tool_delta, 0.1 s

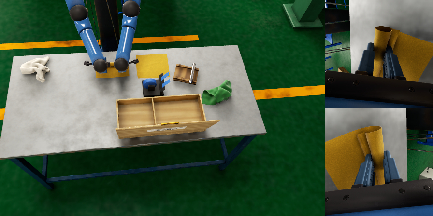R -262 1418 1072, -7 77 63, -8 -63 77, 21. L -149 1418 1084, -7 78 62, 8 63 -77, 21. Base. Camera 2312, 7 88 48, 100 -8 0

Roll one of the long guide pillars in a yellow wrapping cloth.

R500500500497500500479 L500499499504500500479 B500500500
